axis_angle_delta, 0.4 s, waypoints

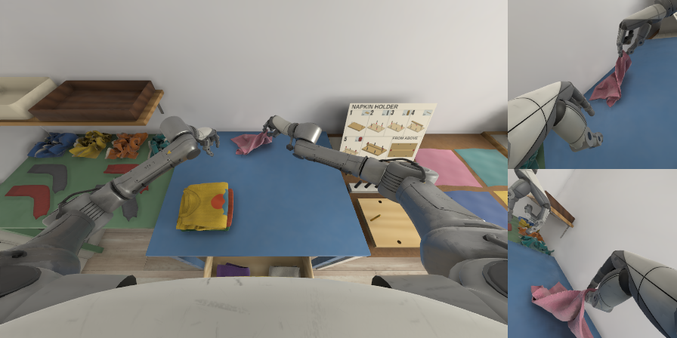R 768 -60 923, 38 42 -82, 55 61 57, 0, tips 17 42 133, 18 58 134, 7 48 68, -11 47 60. L 650 179 929, 0 -12 -99, -95 32 -4, 22, tips 14 -24 134, 17 -78 135, 7 -47 80, -11 -44 71. Base. Head 0 54. Camera 130 0 1501, 58 0 -81, 0 -100 0

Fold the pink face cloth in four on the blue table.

right position: -2.0 0.3 4.2; rotation: -0.26 0.32 -0.91 7.7; thumb: 0.1 1.3 -0.5; index: 0.2 -1.4 -0.6; middle: 0.0 -0.1 0.0; ring: 0.0 0.0 0.0
left position: -1.3 0.4 0.2; rotation: -0.85 0.20 0.49 4.6; gripper: 2.1; thumb: 0.0 0.0 0.0; index: -0.1 0.1 0.0; middle: 0.0 0.0 0.0; ring: 0.0 0.0 -0.1
base: 0.0 0.0 0.0
